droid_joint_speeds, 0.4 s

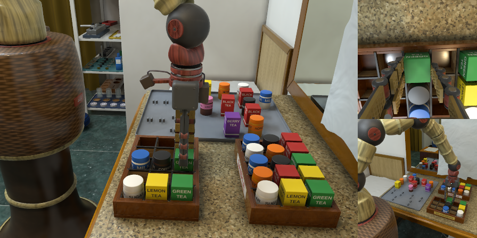R joints 28 33 34 76 0 36 -33, 588 -290 82, 0 1 -100, 9 -100 -1, 41. Torso joints 266. Base. Camera 658 -889 459, -12 89 -44, 99 15 2

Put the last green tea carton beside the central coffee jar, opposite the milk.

[0.00, 0.01, 0.00, -0.01, 0.00, 0.00, 0.00, 0.58, 0.000, 0.000, 0.000, 0.000]
